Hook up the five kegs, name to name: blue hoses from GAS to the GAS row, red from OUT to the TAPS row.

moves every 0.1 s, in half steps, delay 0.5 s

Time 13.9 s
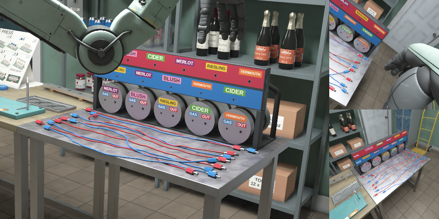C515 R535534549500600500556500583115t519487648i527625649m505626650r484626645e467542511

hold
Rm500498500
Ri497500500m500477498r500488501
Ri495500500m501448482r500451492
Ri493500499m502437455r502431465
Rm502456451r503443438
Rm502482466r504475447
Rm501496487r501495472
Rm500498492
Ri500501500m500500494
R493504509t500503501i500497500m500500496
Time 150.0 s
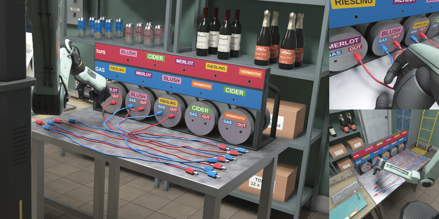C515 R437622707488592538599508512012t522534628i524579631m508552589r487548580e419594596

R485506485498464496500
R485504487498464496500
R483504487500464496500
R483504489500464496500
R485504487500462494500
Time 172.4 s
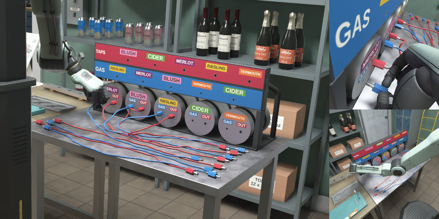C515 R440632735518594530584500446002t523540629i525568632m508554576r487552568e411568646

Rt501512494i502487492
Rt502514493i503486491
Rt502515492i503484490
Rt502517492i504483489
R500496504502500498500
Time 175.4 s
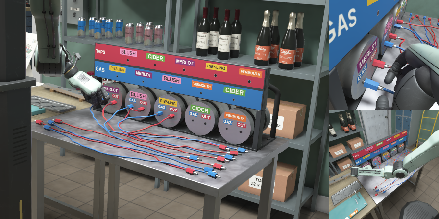C515 R439632735524589539584501446013t522533629i523579630m508552586r487549576e410571642

Rt501502500i501495500
Ri501495500
Rt500502500i500495500
Rt500502500i500497500
Rt500503500
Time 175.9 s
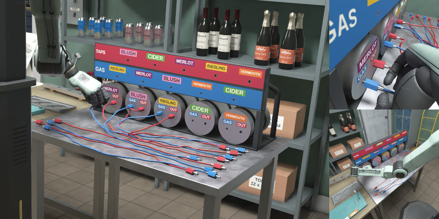C515 R439632735524589539584501446007t522537629i524575630m508553590r487549580e410571642

Rt500504500
Rt500500499i500499500
Rt500503498i501496498m500500498r500500498
R500500502t500502500i500500501m499500500r500499500
R504498506t500502500i500498499m500500499r500500499
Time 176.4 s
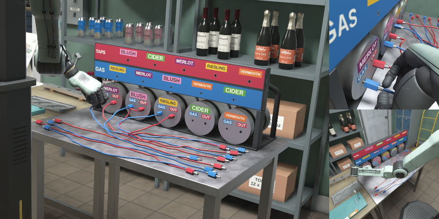C515 R439632735524589538584501446001t522540629i524569630m508553590r487549580e410571642

R507496513t501504499i501496498m500500497r500501497
R509496517t500500501i500501500m500500501r500500501
R510494521t500500501
R514494527
R515494533i500500501
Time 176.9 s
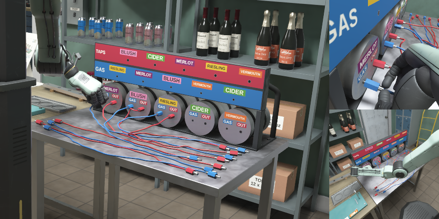C515 R439632735524589539584501446000t522544628i525567631m508553589r487548579e410571643

R515496533
R519492540t500501500i500499501m500500499r500500499
R527492544t501503499i501497500m500500497r500500497
R530490551t501505497i501494498m500499496r500500496
R530488553t501506497m500500496r500500496
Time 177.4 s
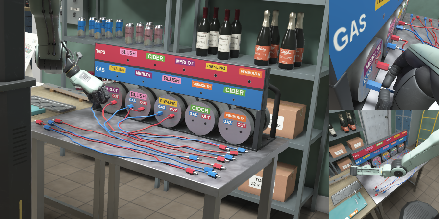C515 R440631737525589538584500445000t522545628i524569630m508553590r487548580e410569645

R530488551t501504498i501495499r500500498
R507508509498500502500t500501500i500498500m500500501r500500501 B500500500
Rt500499501i500500501m500500503r500500503
Rr500500502
R507502511500498500500
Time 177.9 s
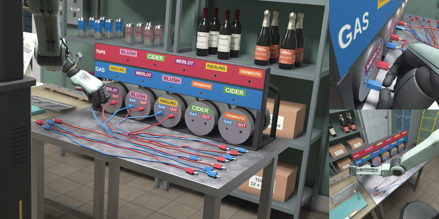C515 R440632737525590537583499444000t522547627i525570628m508552586r487548577e410566648

hold
R505504508
hold
R504502506t500497501i499503501
R502498502502496502500t500493501i499507501
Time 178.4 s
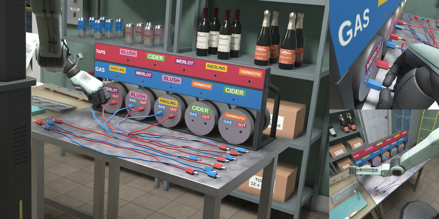C515 R440632737526590536583499444000t522546627i525569628m508552588r487548578e410567647

R502492500t500486503i498511502m500500501r500500501
R504492498t500491501i498511502
R502498498500498500500i499504502m500500501r500500502
Ri500498501m500500501
hold
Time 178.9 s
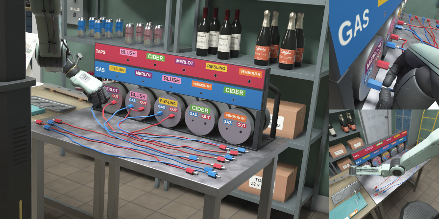C515 R440632737525590537583499444000t522545628i524571628m508553588r487548578e410567647

hold
hold
R495484492
R489468483
R480460470
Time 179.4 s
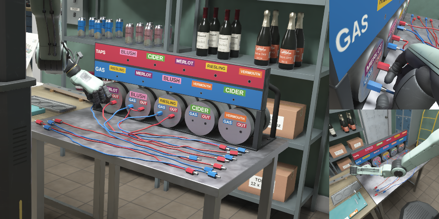C515 R440631737524589538584500446012t522535629i523579631m508552589r487548580e410569645

R475458456502500502500
R483466438
R498478426502502502500
R528492424504508500500
R562504429504512498500
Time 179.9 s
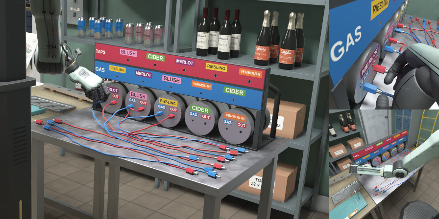C515 R438626735524589538584500446012t522535629i523578631m508552589r487548580e410571642

R580510432502514498500
R582512432500514498500
R580512430500514498500
R578512430500516498500
R576514430500518498500
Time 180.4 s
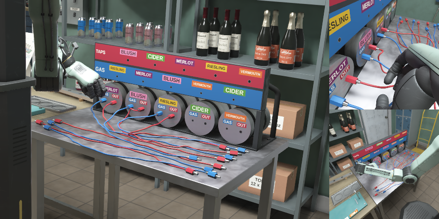C515 R440620717524588540582503443012t522535629i523578631m508552589r487548580e411582626

R576516428498518496500
R574516428498518496500
R572514427498520498500
R568516425496520498500
R566518423494520498500
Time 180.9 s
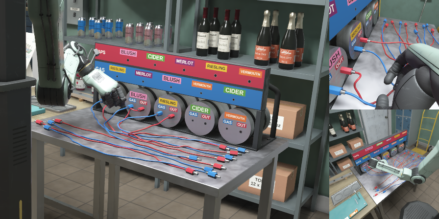C515 R462623698530588538574504433012t522535629i523578631m508552589r487548580e419590611

R566516425492522497500
R568512425492524497500
R568508425494524498500
R570506423494524500500
R570502423492526499500
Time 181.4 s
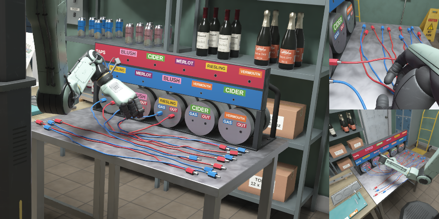C515 R483627676537588530561501421012t522535629i523578631m508552589r487548580e424593599

R570498425492526499500
R572494425492526499500
R572492425494526500500
R572490427494526500500
R574488428494528500500
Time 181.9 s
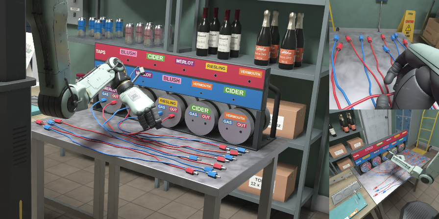C515 R502630654542589516542496409012t522535629i523578631m508552589r487548580e427594594

R565502437492530501500
R552522452492530503500
R533534468494524506500
R515536485496518506500
R502526496496512502500
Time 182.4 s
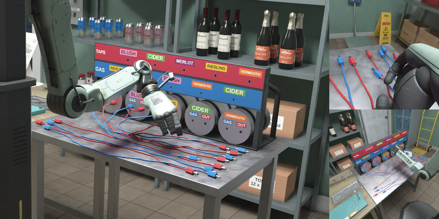C515 R522628633544590500519491402012t522535629i523578631m508552589r487548580e434593595

R500508500498504500500
hold
hold
R501508486498502500500
R504518474496504500500
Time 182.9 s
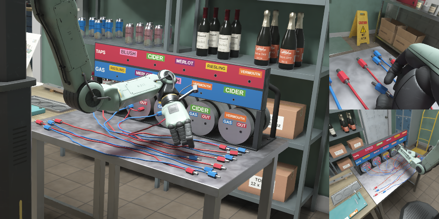C515 R532636622538591486497486401012t522535629i523578631m508552589r487548580e445590601

R504524472496502500500
R504528480496502500500
R501524490500502500500
R500516500504500500500
R502508504506500500500
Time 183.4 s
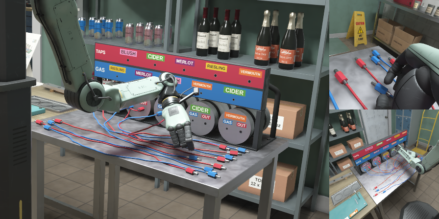C515 R532637620538591484495484401012t522535629i523578631m508552589r487548580e445590601

R502502506508500499500t500499500
R504500506510500499500
R504500506508500501500t500499499
R502500506508500501500
R502500506508500499500
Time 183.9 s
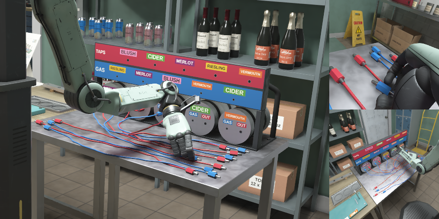C515 R533643617538591483494484401011t522535629i523578631m508552589r487548580e445590600

R502500504508500499500
R502500504508500499500i500500499
R502502502508500501500
R500504500506500500500t500500501
R498502500504500500500
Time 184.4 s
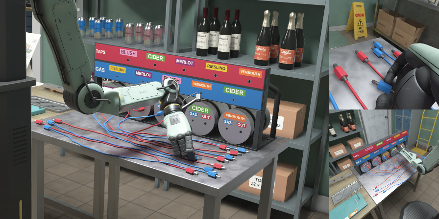C515 R533643619538592491493493400012t522534628i523578631m508552589r487548580e445590599

Ri500500501
hold
Rt501502500
Rt501505499
Rt500505500
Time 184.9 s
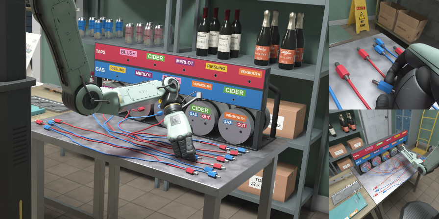C515 R534644620539592497493499400012t522534629i523578630m508553589r487548580e444591597

hold
hold
Rt500501500
hold
Rt500501500
Rt500501500
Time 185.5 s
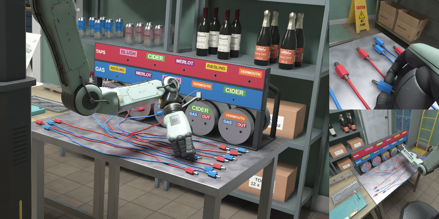C515 R533644620538592497493500400008t523538629i523578630m508553589r487548580e444591597

Rt500501500
Rt500502500
Rt500502500
Rt500502500
Rt500502500
Rt500502500
hold
Rt500502499
Rt500502499
Rt500502500
hold
Rt500502500
Rt500498500
Rt500501498i500496499m500500499r500500499
Rm500500498r500501497
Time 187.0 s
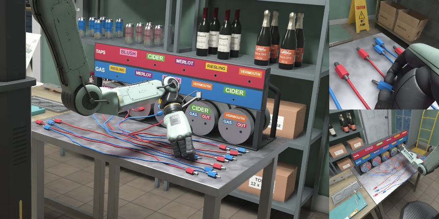C515 R533644620538592497493500400001t522545628i523578630m508553589r487548580e444591597

R502500500m500500497
R502490500t500502499m500500497r500500497
R500480500i501497499m500500497r500500498
R500476500t501503499r500500498
R500478500t500502499i500498499
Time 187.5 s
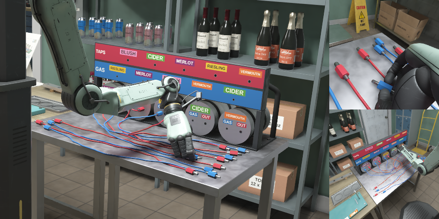C515 R533644620538592497493500400001t522545628i523578630m508553589r487548580e444591597

R500486500
hold
hold
R500498500
R500488500e498490500
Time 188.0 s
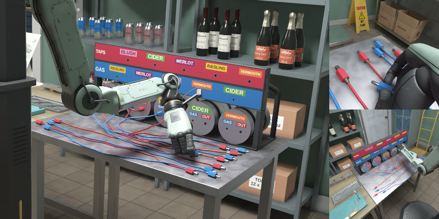C515 R533640620538592497493500400000t522546628i524576630m508553585r487549575e444591597

R500474500e498474500
R500460500e498462500
R500452500e498458500
R500454500e498458500
R500464500e498460500
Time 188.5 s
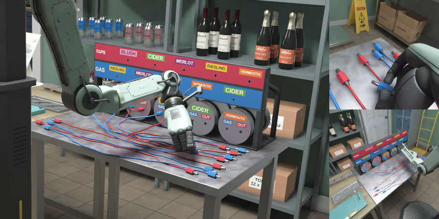C515 R533638620538592497493500400000t522546628i524576630m508553584r487549575e444591597

R500480500e498470500
hold
hold
hold
hold
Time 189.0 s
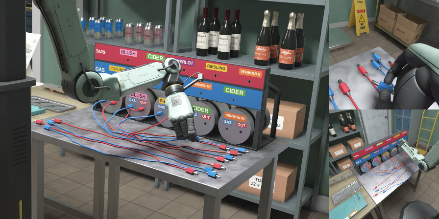C515 R534626620539592497493500400000t522546628i524576630m508553584r487549575e444581597

R493486513502492498500
R484474529502486498500
R472460546504478498500
R465448561506470498500
R458446571506464498500
